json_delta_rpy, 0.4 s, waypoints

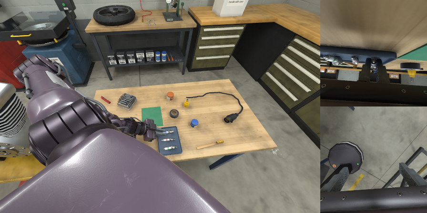R 299 -464 287, 0 0 -100, 0 -100 0, 110. L 335 241 22, 64 -51 -58, 62 78 0, 11. Base. Head 43 53. Camera 107 51 658, 44 42 -80, 69 -73 0

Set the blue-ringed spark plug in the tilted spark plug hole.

{"right": {"position": {"x": 0.0, "y": 0.0, "z": 0.1}, "rotation": {"roll": 0.0, "pitch": -0.1, "yaw": 0.0}}, "left": {"position": {"x": 1.5, "y": 27.8, "z": 88.0}, "rotation": {"roll": 6.9, "pitch": 9.3, "yaw": -2.1}, "grip": 0.00}, "base": {"forward": -0.1, "left": 0.0, "turn_left": 0.0}}
